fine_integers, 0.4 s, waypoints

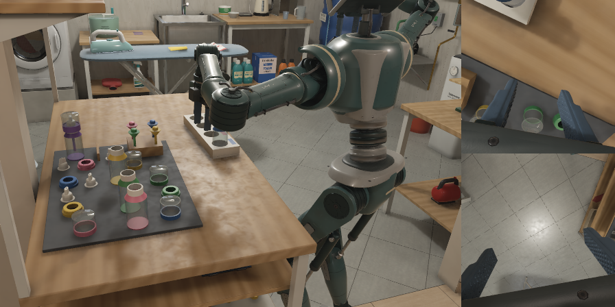R 345 -436 350, 0 0 -100, 0 100 0, 110. L 301 398 161, 3 5 -100, -98 19 -2, 52. Base. Camera -602 1170 639, 64 -63 -44, -69 -72 3
34537,-43614,35035,-4,-31416,-23,11000,30080,39794,16079,-19704,23789,338,5164,0,0,0

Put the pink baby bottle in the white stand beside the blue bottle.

34559,-43620,35026,-5,-31415,-3,11000,24357,54212,16194,-19787,23912,220,5164,-1,-2,1
